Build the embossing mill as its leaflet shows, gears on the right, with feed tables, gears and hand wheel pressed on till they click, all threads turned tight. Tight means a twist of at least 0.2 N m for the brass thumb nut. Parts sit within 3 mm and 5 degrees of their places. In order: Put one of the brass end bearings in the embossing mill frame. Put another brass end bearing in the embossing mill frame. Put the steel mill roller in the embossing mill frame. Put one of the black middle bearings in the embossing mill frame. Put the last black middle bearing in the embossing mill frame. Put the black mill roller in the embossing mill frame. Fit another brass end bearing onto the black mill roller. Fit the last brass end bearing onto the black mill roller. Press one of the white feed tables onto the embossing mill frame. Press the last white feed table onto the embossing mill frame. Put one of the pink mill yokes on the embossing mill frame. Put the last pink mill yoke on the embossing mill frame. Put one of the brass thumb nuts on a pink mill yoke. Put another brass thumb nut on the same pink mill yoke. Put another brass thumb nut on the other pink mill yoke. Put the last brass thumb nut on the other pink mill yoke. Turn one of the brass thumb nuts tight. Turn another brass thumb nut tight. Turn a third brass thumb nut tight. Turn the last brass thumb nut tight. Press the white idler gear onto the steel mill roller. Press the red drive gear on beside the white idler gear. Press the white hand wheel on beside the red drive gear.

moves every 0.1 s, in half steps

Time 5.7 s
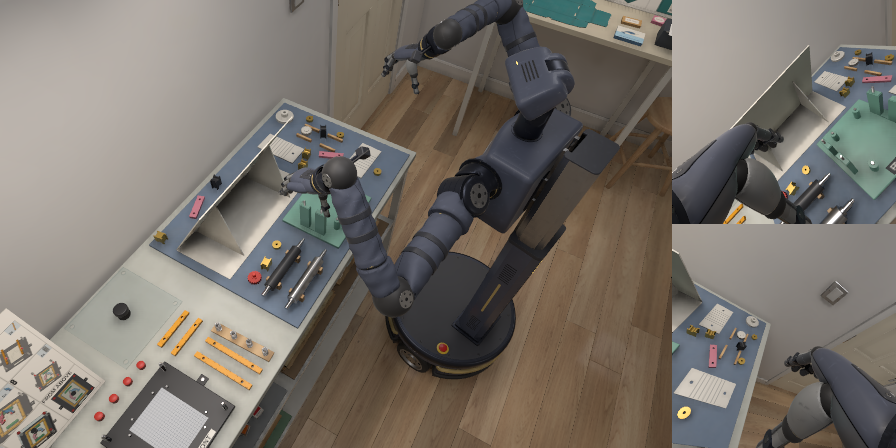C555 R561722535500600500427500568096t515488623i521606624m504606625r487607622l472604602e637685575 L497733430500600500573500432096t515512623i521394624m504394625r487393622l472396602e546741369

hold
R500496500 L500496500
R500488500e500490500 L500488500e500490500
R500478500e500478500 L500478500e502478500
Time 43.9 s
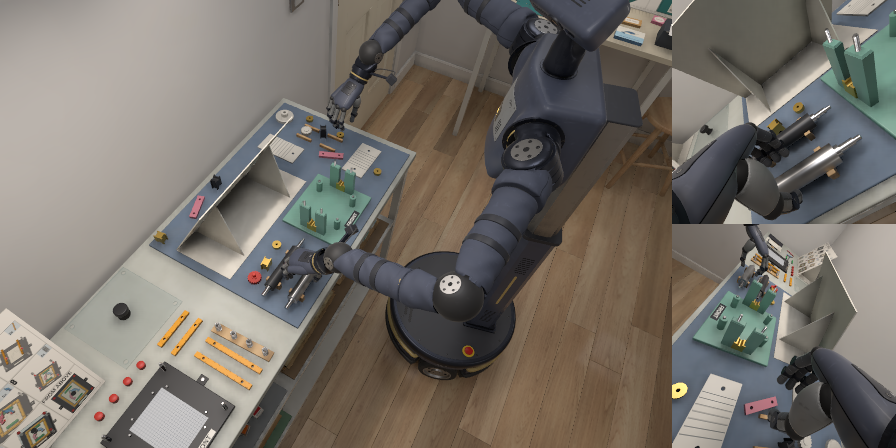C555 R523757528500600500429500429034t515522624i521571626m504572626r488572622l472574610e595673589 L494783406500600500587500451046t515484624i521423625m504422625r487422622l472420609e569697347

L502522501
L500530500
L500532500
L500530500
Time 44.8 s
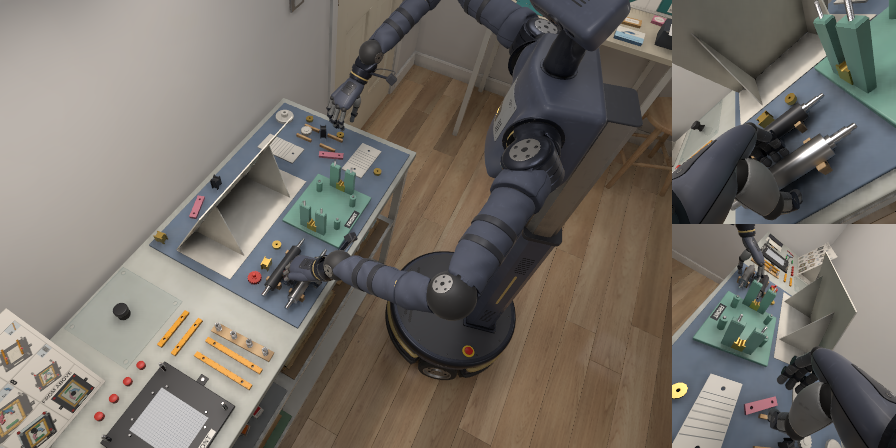C555 R523757528500600500429500429034t515522624i521571626m504572626r488572622l472574610e595673589 L495792406500600500587500451046t515484624i521423625m504422625r487422622l472420609e567702350

Lt500495500i500504500m500504500r500504500l500504500
Lt500494500i500505500m500505500r500505500l500505500
Li500505500r500505500l500505500
Lt500496500i500505500m500505500r500506500l500505500
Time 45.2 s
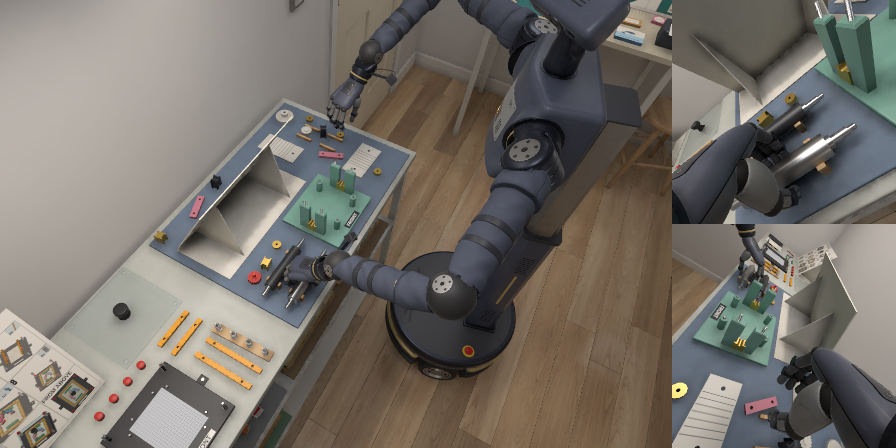C555 R523757528500600500429500429034t515522624i521571626m504572626r488572622l472574610e595673589 L495792406500600500587500451036t515478624i521428625m504427625r487427622l472425609e567702350

Lt500496500i500505500m500505500r500506500l500505500
Lt500496500i500505500m500505500r500506500l500505500
Lt500496500i500505500m500505500r500506500l500505500
Lt500496500i500506500m500505500r500501500l500505500
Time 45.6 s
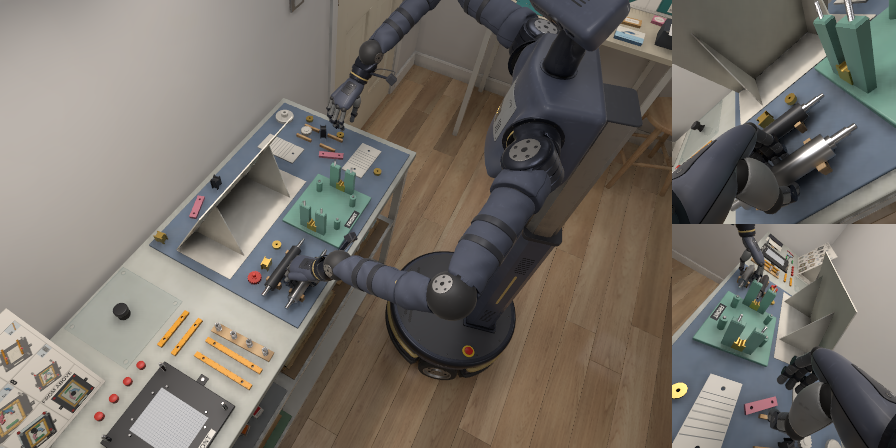C555 R523757528500600500429500429034t515522624i521571626m504572626r488572622l472574610e595673589 L494792406500600500587500451027t515475625i521434626m504433625r487433622l472432609e567702350

Lt499500500i500501500m500505500l501506500
Lt500492498i500503499m500501499r500502499l501501500
Lt502478493i500510496m501503498r500504499l501502500
Lt503466487i500516494m501506497r501505499l501503499
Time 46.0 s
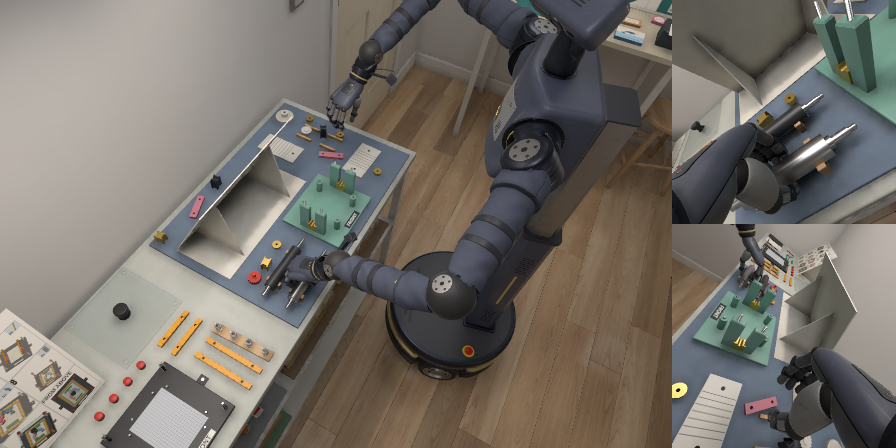C555 R523757528500600500429500429034t515522624i521571626m504572626r488572622l472574610e595673589 L494792406500600500587500450024t515474624i521435625m504434625r487434622l472432610e567702350

Lt504465486i499518494m501509497r501505498l500503499
L502498501500498500500i499519494r501506498
hold
hold
hold
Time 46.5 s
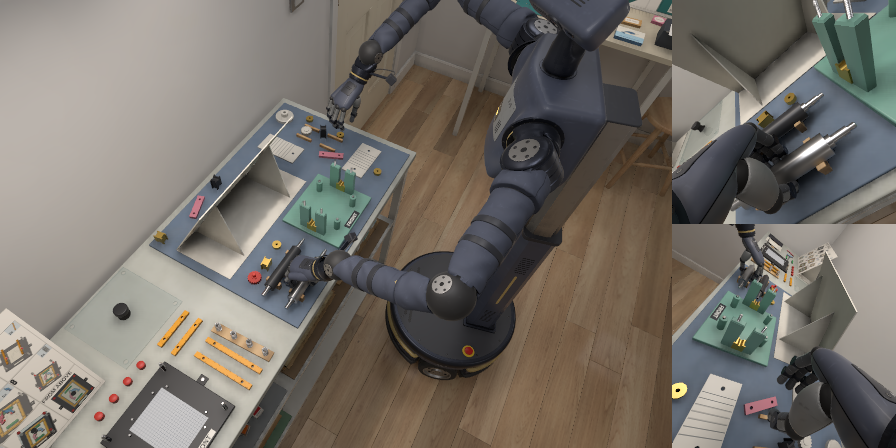C555 R523757528500600500429500429034t515522624i521571626m504572626r488572622l472574610e595673589 L494792406500600500587500451022t516472624i521436625m505435625r488434622l473432609e567702350

L502480501
L501460503
L501434516
L508418535
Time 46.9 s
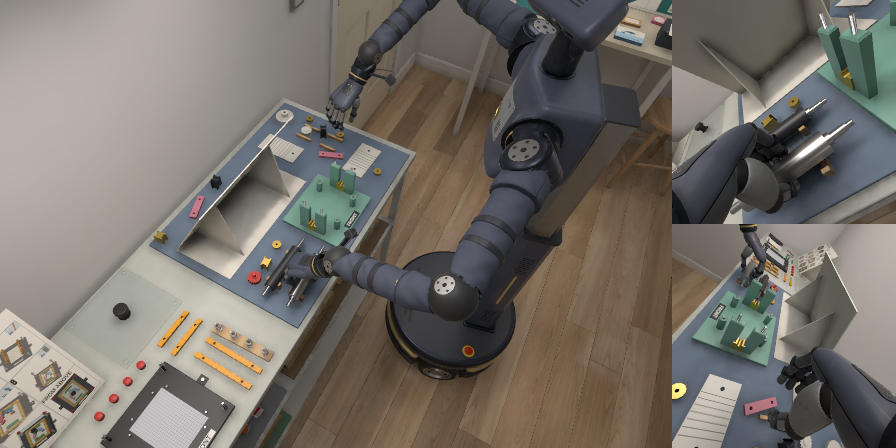C555 R523757527500600500429500429034t515522624i521571626m504572626r488572622l472574610e595673589 L495787407500600500587500451022t517472624i521435626m505435625r488434622l472435609e568699348

L513404553
L515404562e490476502
L514408569
L516414569
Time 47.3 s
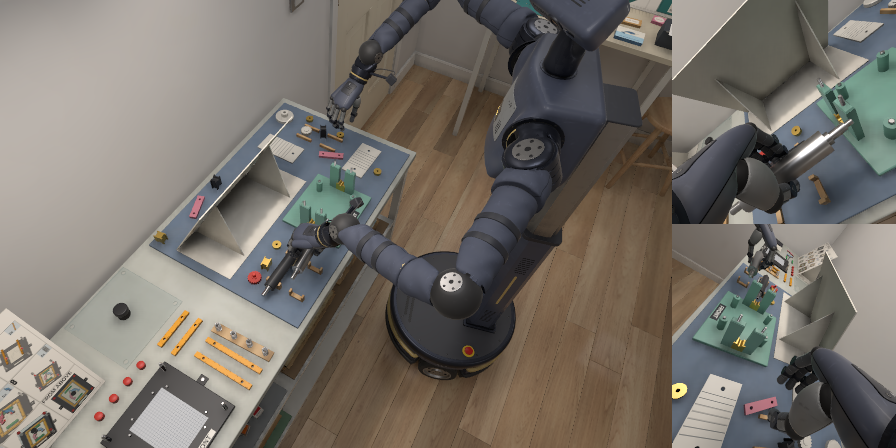C555 R523757528500600500429500429034t515522624i521571626m504572626r488572622l472574610e595673589 L497771417500600500587500451022t517472624i521435626m505435625r488434622l472435609e567695348

L517416572
L519422576t501468486i499520492m500509496l500501500
L522436584
L522452593
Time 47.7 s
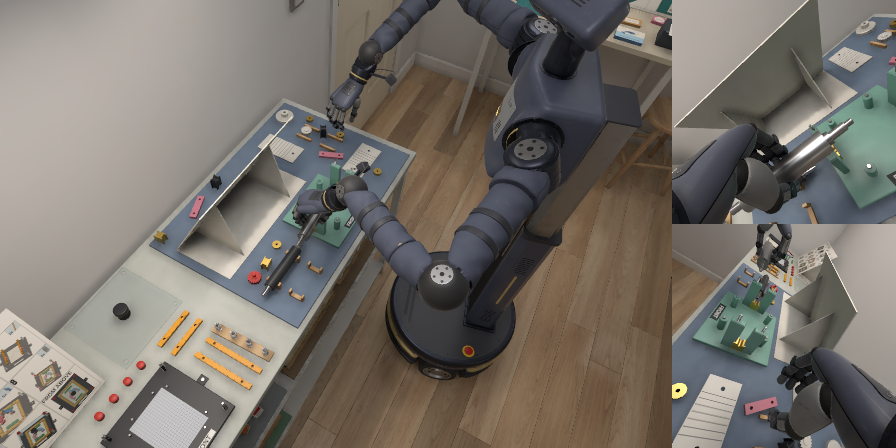C555 R523757528500600500429500429034t515522624i521571626m504572626r488572622l472574610e595673589 L501754435500600500587500451022t517472624i521435626m505435625r488435621l472435609e561695353

L521476599e446514558
L521498599e444516566
L524520598
L523534591t500468487l501501500
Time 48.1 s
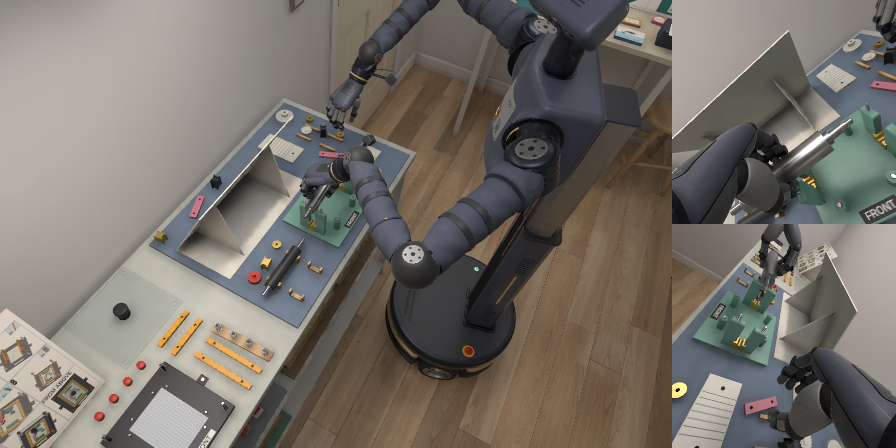C555 R523757528500600500429500429034t515522624i521571626m504572626r488572622l472574610e595673589 L505754456500600500587500451022t517472624i522435625m504435625r488435621l472435609e550699366

L522542584
L519542571
L512538544
L506530516
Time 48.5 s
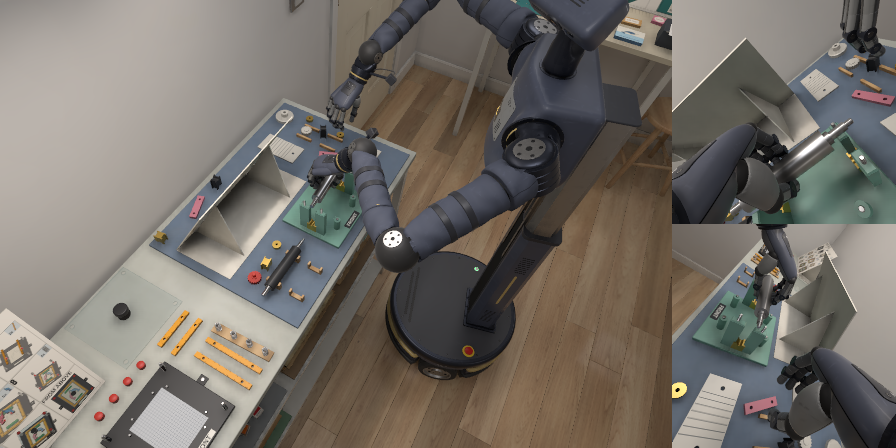C555 R523757528500600500429500429034t515522624i521571626m504572626r488572622l472574610e595673589 L509764471500600500587500451022t517472624i522435625m504435625r488435621l473436609e545708379

L504514502
hold
L503492499
hold
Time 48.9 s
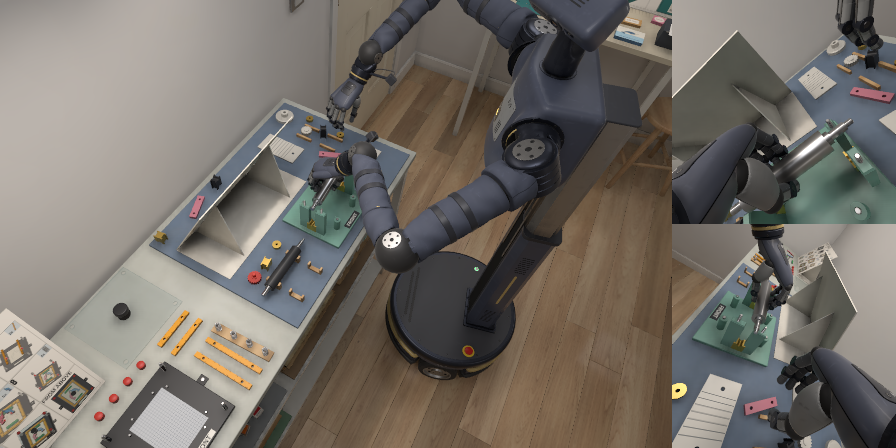C555 R523757528500600500429500429034t515522624i521571626m504572626r488572622l472574610e595673589 L509767471500600500587500451022t517472624i522435625m504435625r488435621l473436609e545709379

hold
hold
Lt499468487
hold
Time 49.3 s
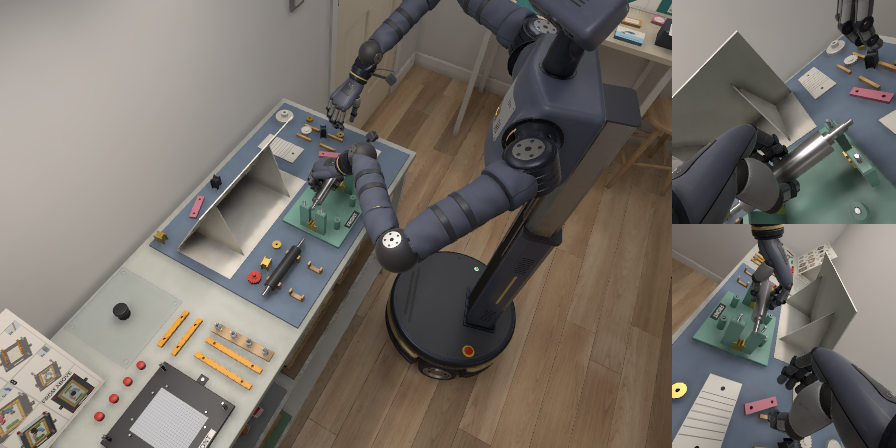C555 R523757528500600500429500429034t515522624i521571626m504572626r488572622l472574610e595673589 L509767471500600500587500451022t517472624i522435625m504435625r488435621l473436609e545709379

L503492499
hold
hold
L503496499498504499500
L504502497500508500500
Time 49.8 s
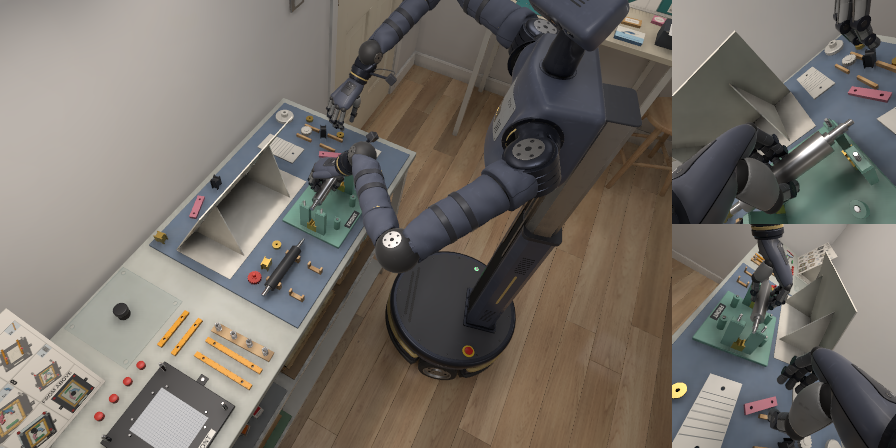C555 R523757528500600500429500429034t515522624i521571626m504572626r488572622l472574610e595673589 L509767471500600499586499449022t517472624i522436625m504435625r488435621l473436609e545709379

L504508497500508500500
L504516497e501500498
L503524499499502502500e501504503
L502532501
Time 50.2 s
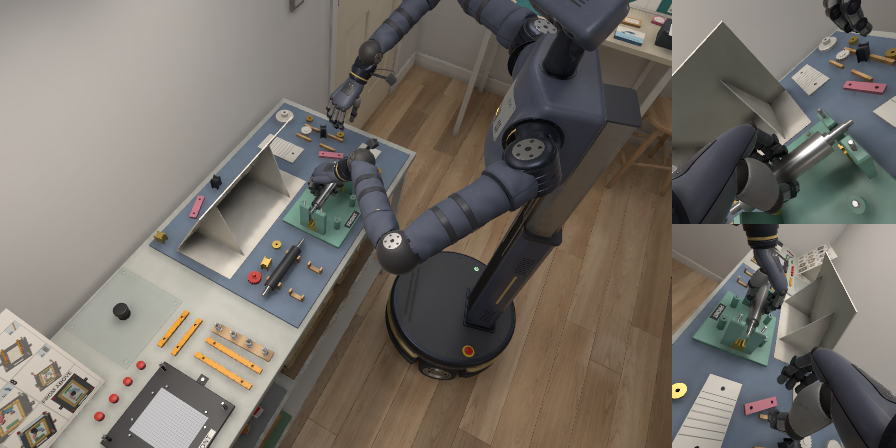C555 R523757528500600500429500429034t515522624i521571626m504572626r488572622l472574610e595673589 L509772470500600499585500447022t517472624i522436625m504435625r488435621l473436609e546710379

L502540501
L503544499
L503536499
L504526502
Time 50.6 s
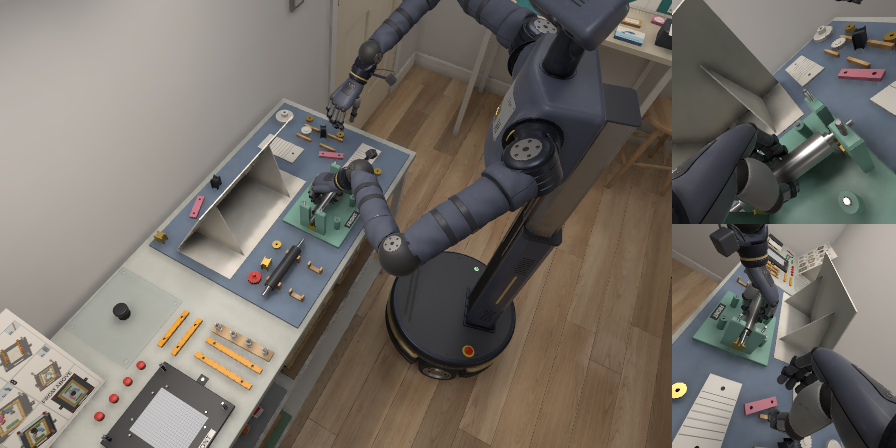C555 R523757528500600500429500429034t515522624i521571626m504572626r488572622l472574610e595673589 L509782470500600499585500447022t517472624i522436625m504435625r488435621l473436609e547715380

L502510501
hold
hold
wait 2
L500496500t498468487l501501500
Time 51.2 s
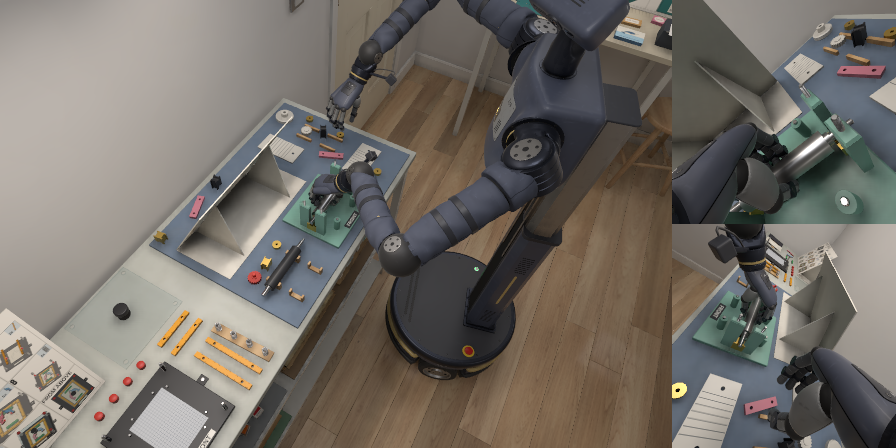C555 R523757528500600500429500429034t515522624i521571626m504572626r488572622l472574610e595673589 L509784470500600499585500447022t517472624i522436625m504435625r488435621l473436609e548716381

L502502501
L502506501
L502504501
L502504501
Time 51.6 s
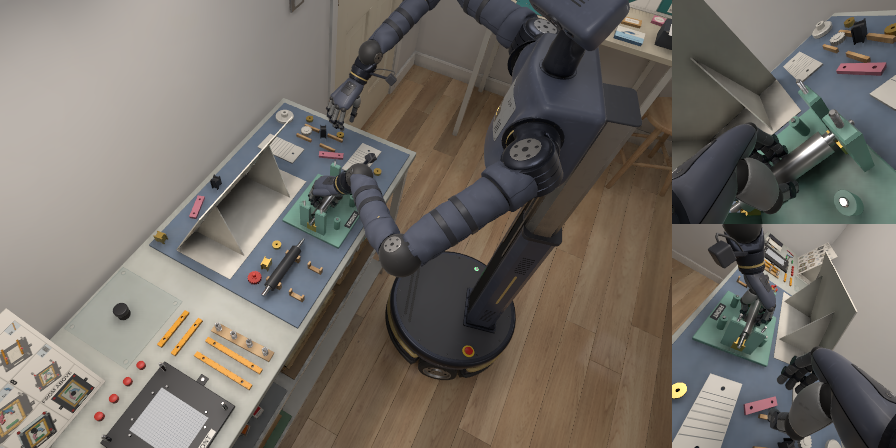C555 R523757528500600500429500429034t515522624i521571626m504572626r488572622l472574610e595673589 L509786470500600499585500447022t516472624i522436625m504435625r488434622l473435609e548717381

L504504502
L503502499
hold
hold
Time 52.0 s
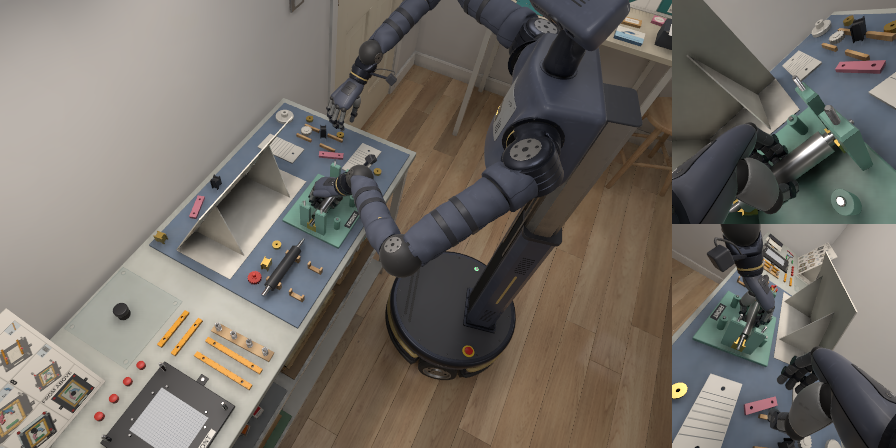C555 R523757528500600500429500429034t515522624i521571626m504572626r488572622l472574610e595673589 L509787471499600499585500447021t516472624i522436625m504435625r488435621l474436609e548718381

hold
L502496501
hold
hold
hold
hold
hold
Lt500468487i499518493r500504499
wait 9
Lt501469488r501505499l499501500
hold
hold
Lm500508497l500502499
hold
L500496500500500500500
hold
hold
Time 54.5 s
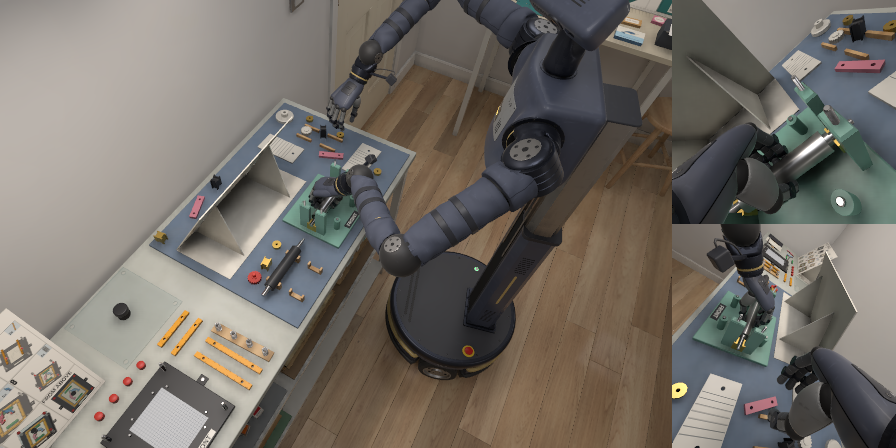C555 R523757528500600500429500429034t515522624i521571626m504572626r488572622l472574610e595673589 L509787471499600499585500447021t516472624i522436625m504436625r488435622l473436608e548718381

hold
hold
hold
hold
hold
hold
hold
hold
hold
hold
hold
hold
hold
hold
hold
hold
hold
hold
Lt502468487
hold
hold
hold
hold
hold
hold
hold
hold
hold
hold
hold
hold
hold
hold
hold
hold
hold
hold
Lt502469488l501502500
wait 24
R496504509500506500500 Lt502474491i498515495m500506498l500501500
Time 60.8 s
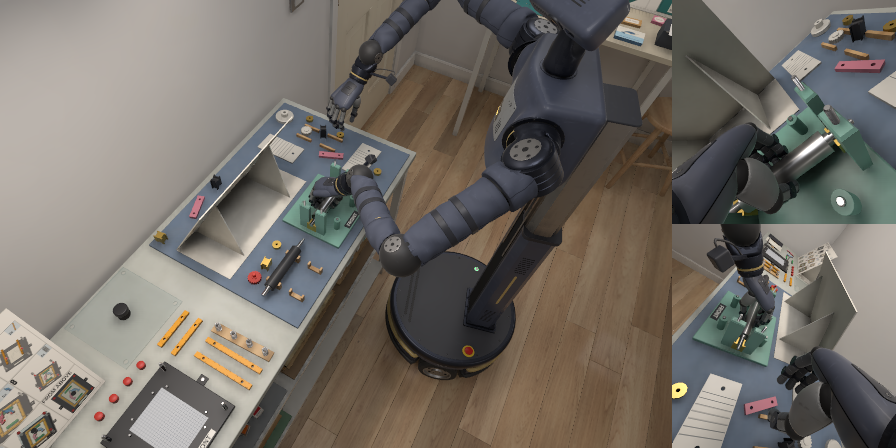C555 R523757528500600500429500430034t515522624i521571626m504572626r488572622l472574610e595673589 L509787471499600499585500447021t516472624i522436625m504436625r488435622l473436609e548718381

R489512519500514500500 L502502501t500490497i499506498m500502499r500502500
R480520528500524500500e498506499 Lt500501500i500499500m500499500r500499500l500499500
R474526536500532500500e496514498 L501500498t500502500i501498500m500498500r500498500l500498500
R470530543500536500500e499520502 Lt500503500i501497500m500497500r500496500l500496500e496492500
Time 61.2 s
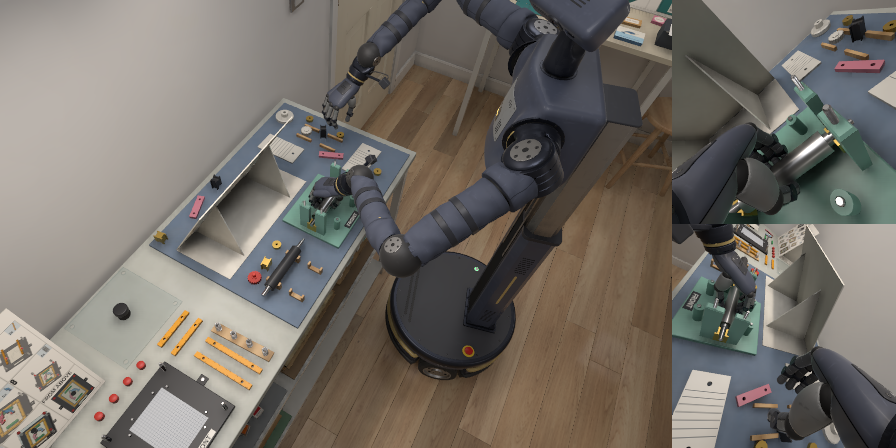C555 R518762534500600500417500444034t515522624i521571626m504572626r488572622l472574610e595675589 L509787471499600499585500447026t516475624i521434625m504434625r488433622l473435609e548718381

R467532546499538502500e503532504 Lt500503500i501496500m500496500r500495500l500496500e496488500
R467532546499538502500e499534502 Lt500509500i500491500m500491500r500491500l500489500
R469532547500538500500e496532498 Lt499508500l500490500e499500502
R469530547502540501500 Lt499505500l499492500
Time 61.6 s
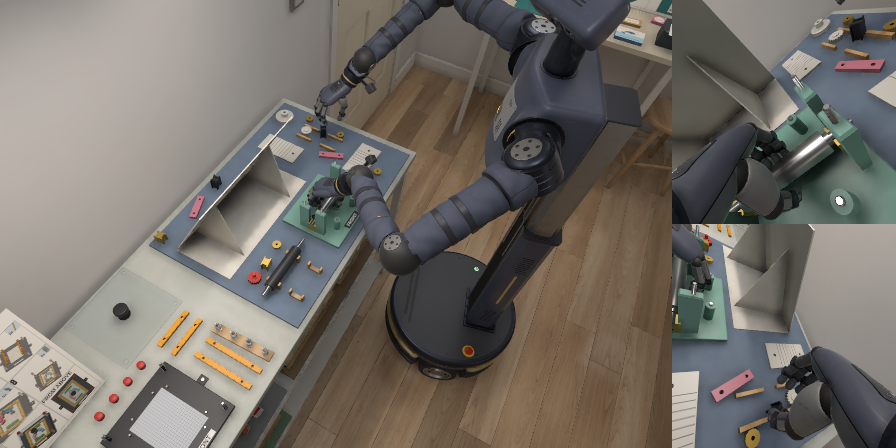C555 R511769544500600499405500470034t515522624i521571626m504572626r488572622l472574610e594681589 L510787471499600499585500447042t516483624i522425625m504425625r488425622l473424609e548717382

R470534545502540501500 L500496500t499501500
R469538543500536500500 L500482500
R473544538500532500500 L500460500t500499500
R483544525502522501500 L502434501
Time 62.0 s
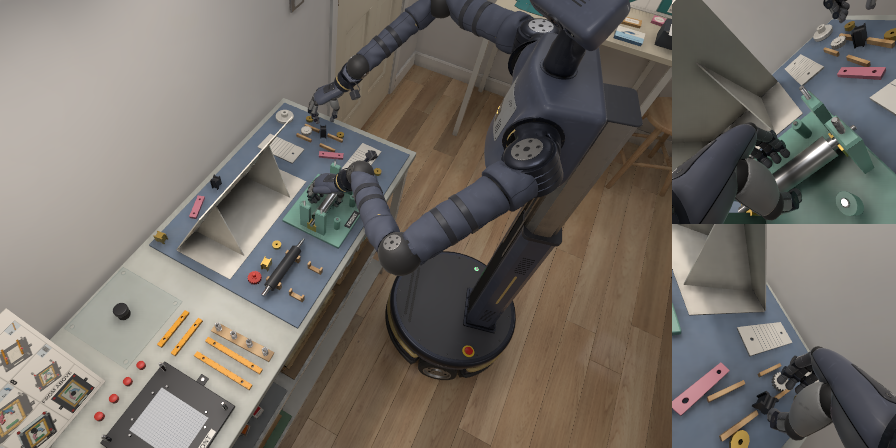C555 R505778553501600500400501495034t515522624i521571626m504572626r488572622l472574610e592689587 L509782471499600499585500447043t515483624i522425625m504425625r488424622l472422609e547715381

R493540510 L502418501
R498522504 L500406500500502500500
R500506500 L498400499498506499500
R501500498499500502500 L496394498498512499500
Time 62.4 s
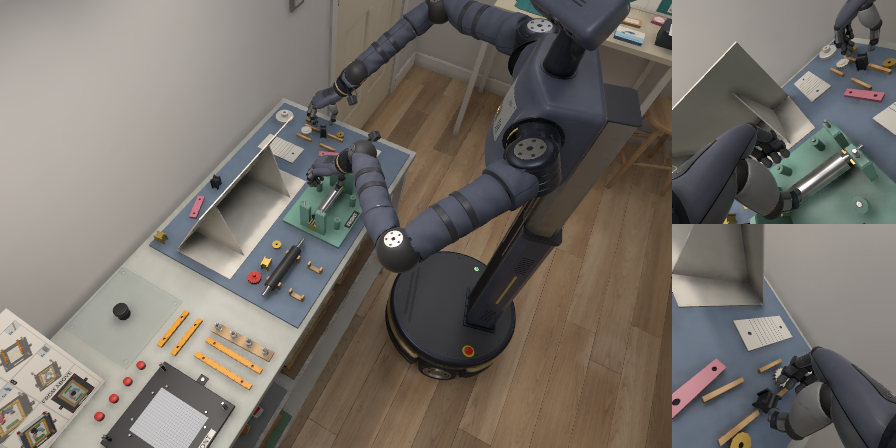C555 R505782554500600500400500497034t515522624i521571626m504572626r488572622l472574610e591693586 L509761471499600499583500444043t515482624i522425625m504425625r488424622l472422609e545707378

L496392498500518500500e489438481
L495394497501522498500
L495402497501522498500
L494424499501518498500
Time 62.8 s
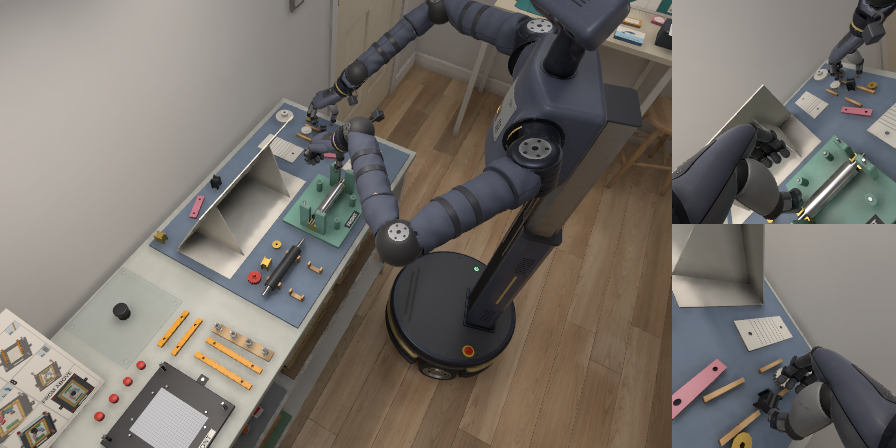C555 R505782554500600500400500497034t515522624i521571626m504572626r488572622l472574610e592693586 L508740470499600500574500432043t515482624i522425625m504425625r488424622l472422609e543695375

L496450498501512498500
L498476499500506500500
L498492499500502500500
hold
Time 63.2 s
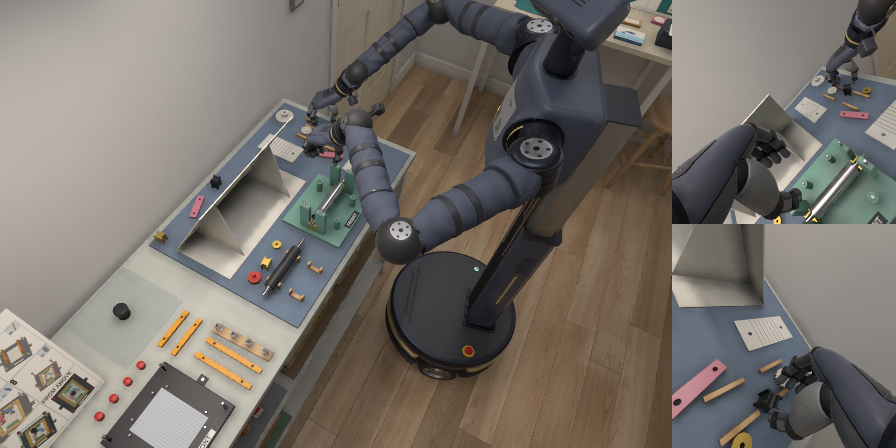C555 R505782554500600500400500497034t515522624i521571626m504572626r488572622l472574610e592693586 L508735470500600500571500429043t515482624i522425625m504425625r488424622l472422609e543692374

hold
L502500501
hold
R500506500
R500520500
R498530499e490512489
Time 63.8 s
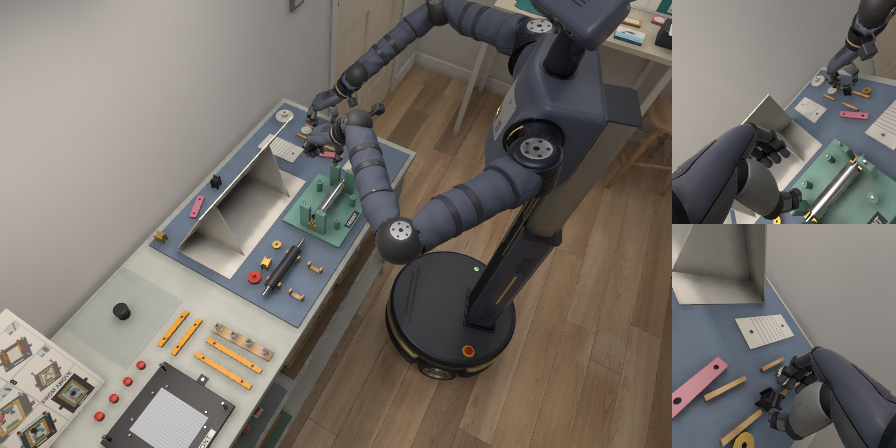C555 R505785554500600500400500497034t515522624i521571626m504572626r488572622l472574610e591694585 L508735470500600500571500429043t515482624i522425625m504425625r488424622l472422609e543692374

R498532499
R500524500
R502514501 L500500500
hold
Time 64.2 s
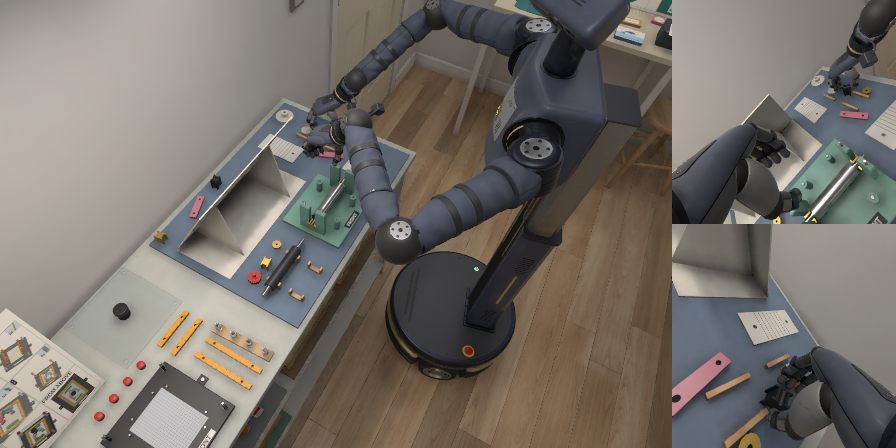C555 R505789554500600500400500497034t515522624i521571626m504572626r488572622l472574610e590697584 L508735470500600500571500429043t515482624i522425625m504425625r488424622l472422609e543692374

hold
hold
Rt500505500i500493500m500494500r500495500l500496500
hold
Rt500505500i500493500m500494500r500495500l500496500
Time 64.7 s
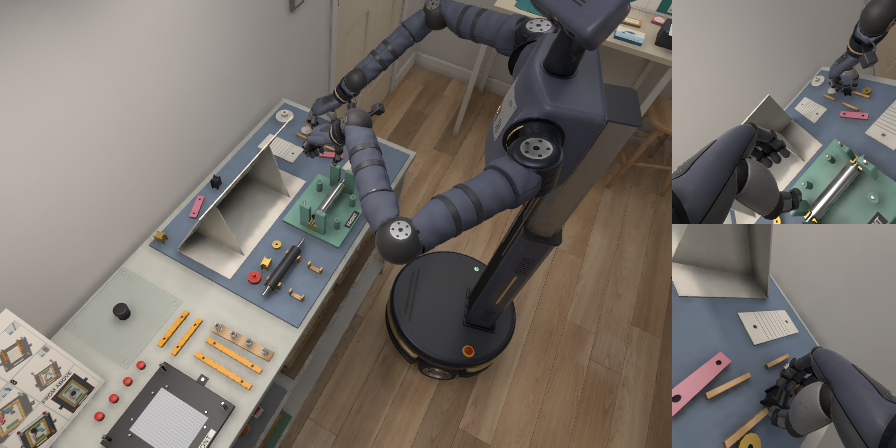C555 R505789554500600500400500497026t515526624i521566626m504567626r488568622l472571610e590697584 L508735470500600500571500429043t515482624i522425625m504425625r488424622l472422609e543692374

Rt500504500i500493500m500494500r500495500l500495500
Rt500504500i500493500m500494500r500495500l500495500
Rt500504500i500492499m500494499r500495500l500494500
Rt500501499i499496499m500499499r500493500l500492499
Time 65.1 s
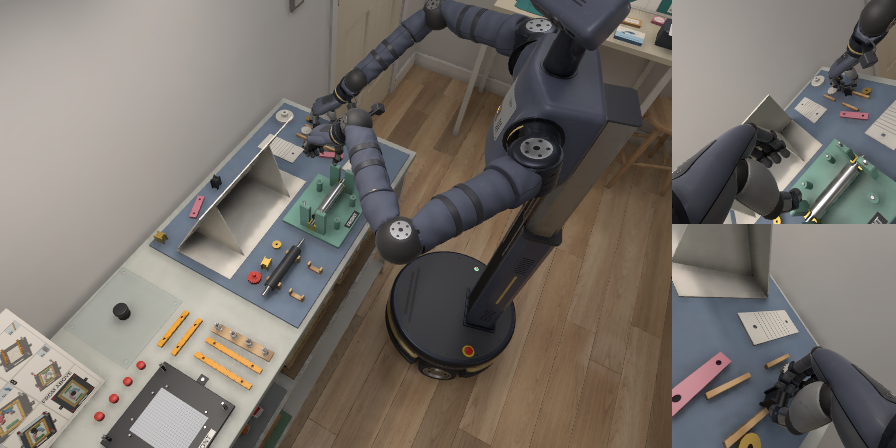C555 R505789554500600500400500497018t515528625i522560626m504561626r488562622l472565610e590697584 L508735470500600500571500429043t515482624i522425625m504425625r488424622l472422609e543692374

Rt500507498i499496498m500499499r500492500l500491500
Rt501512497i499495498m500499499
Rt501514497i500493498m500497499
hold
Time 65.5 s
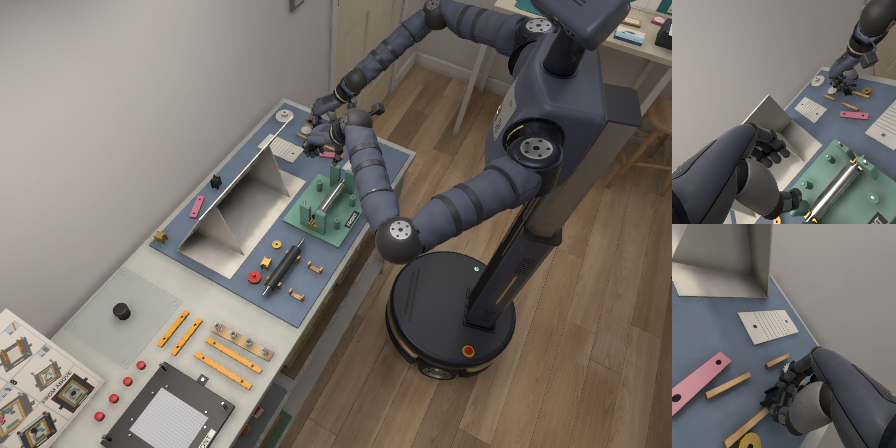C555 R505789554500600500400500497017t515529624i521560626m504562625r488554622l472557610e590697584 L508735470500600500571500429043t515482624i522425625m504425625r488424622l472422609e543692374

Ri500491497r500499500l500499499
Ri499491497
hold
hold
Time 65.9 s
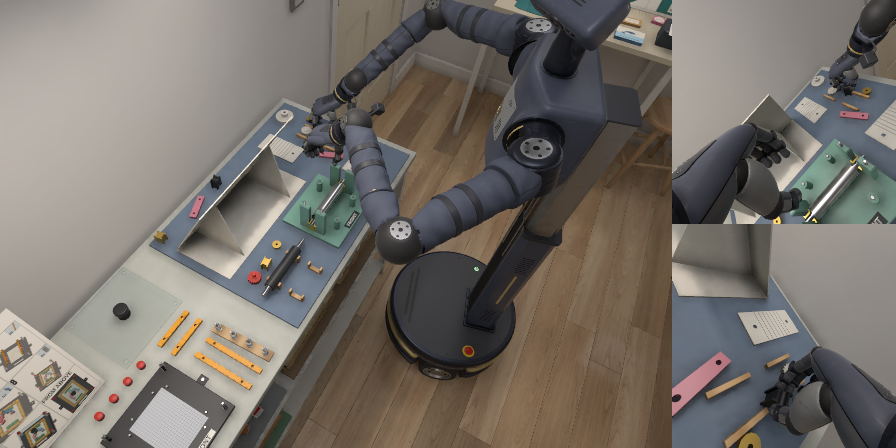C555 R505789554500600500400500497017t514529625i521560626m504562626r488554622l472556609e590697584 L508735470500600500571500429043t515482624i522425625m504425625r488424622l472422609e543692374

hold
hold
hold
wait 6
R501482498 L500484500
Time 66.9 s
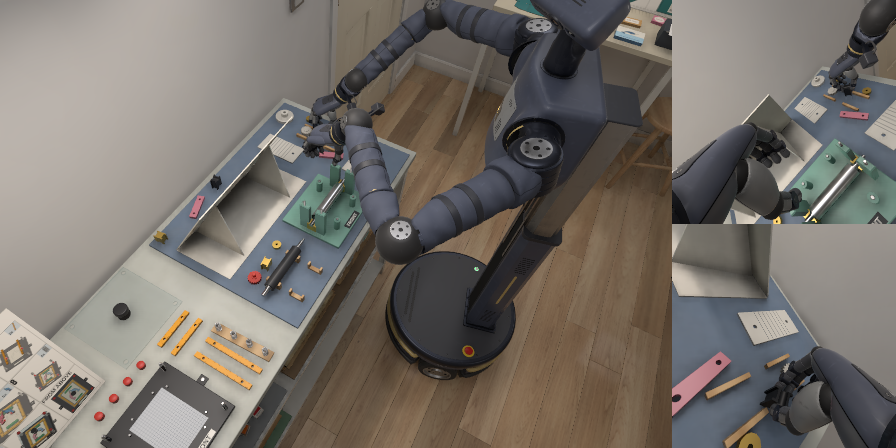C555 R505789554500600500400500497017t514529625i521560626m504562626r488554622l472556609e590697584 L508735470500600500571500429043t515482624i522425625m504425625r488424622l472422609e543692374

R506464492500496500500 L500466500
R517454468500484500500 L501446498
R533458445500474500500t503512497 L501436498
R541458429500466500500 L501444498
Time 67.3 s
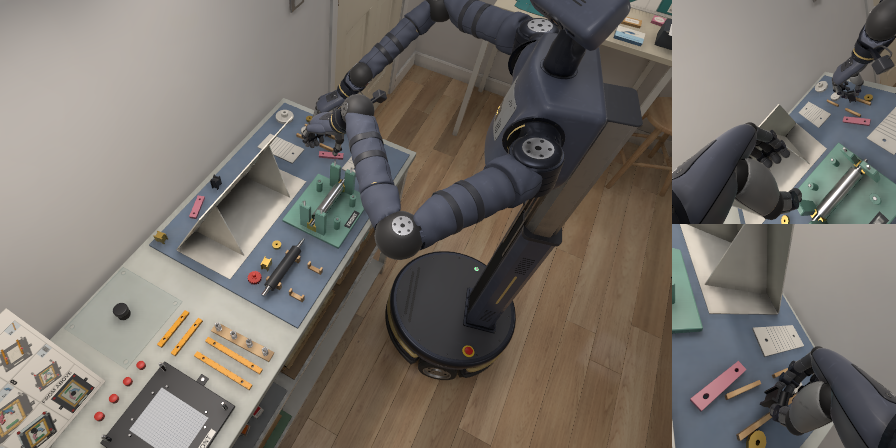C555 R509780545499600500401499483017t515529625i521560626m504561626r488554622l472556609e592692586 L508723470500600500571500429043t515482624i522425625m504425625r488424622l472422609e542688374

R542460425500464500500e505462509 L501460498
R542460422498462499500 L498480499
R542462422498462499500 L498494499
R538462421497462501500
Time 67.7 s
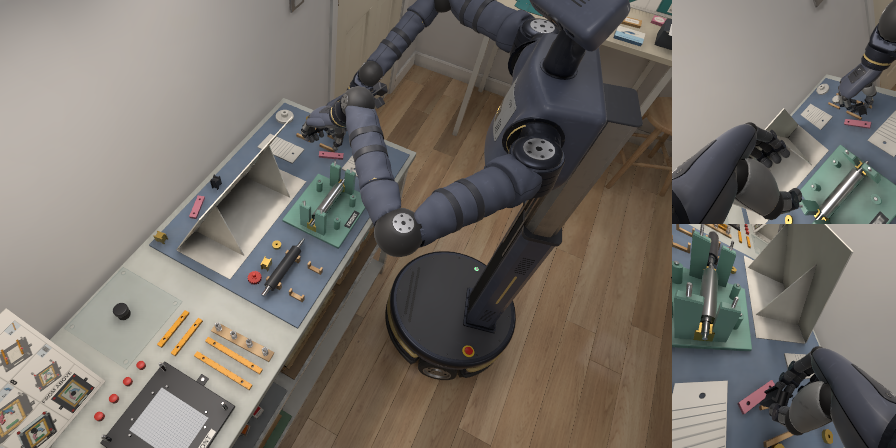C555 R518771529499600499410499457016t516529625i521560626m504561625r488554622l472556609e592684587 L508720470500600500571500429043t515482624i522425625m504425625r488424622l472422609e542686375

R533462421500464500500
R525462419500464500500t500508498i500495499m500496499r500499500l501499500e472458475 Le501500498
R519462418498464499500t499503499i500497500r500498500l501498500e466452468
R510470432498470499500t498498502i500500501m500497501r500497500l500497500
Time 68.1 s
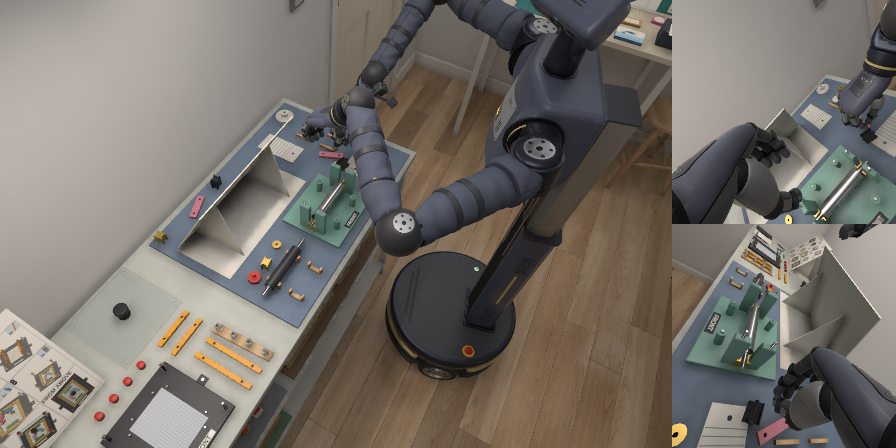C555 R523763512499600499424498435000t516540622i521552624m504556624r488552622l473554609e587676583 L508720470500600500571500429043t515482624i522425625m504425625r488424622l472422609e542686375

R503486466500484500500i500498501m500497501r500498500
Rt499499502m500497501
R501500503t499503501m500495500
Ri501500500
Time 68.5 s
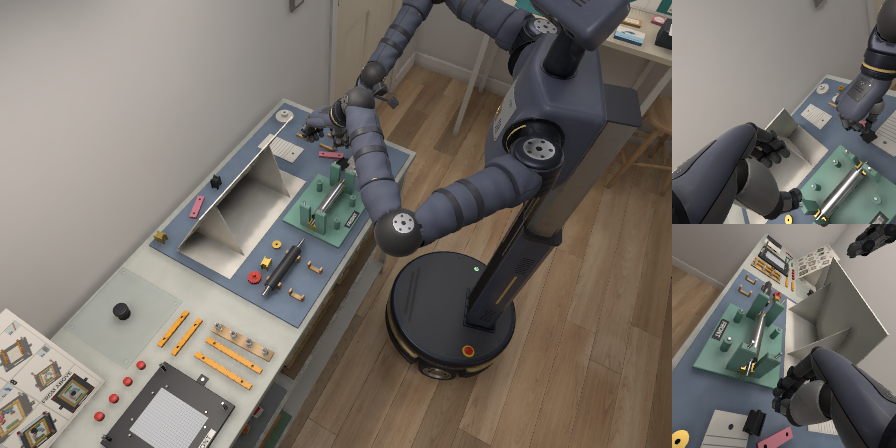C555 R523762510499600499427498432000t515538625i521551625m504553625r488551622l472553609e585674581 L508720470500600500571500429043t515482624i522425625m504425625r488424622l472422609e542686375

Rt499495502i500511503m500494496r500499499
Rt500477503i500528504m501488481r502489488l504495497
Rt500459500i498544500m502489463r503483467l509484482
Rt501464499i496540496m502497460r502490453l509484463
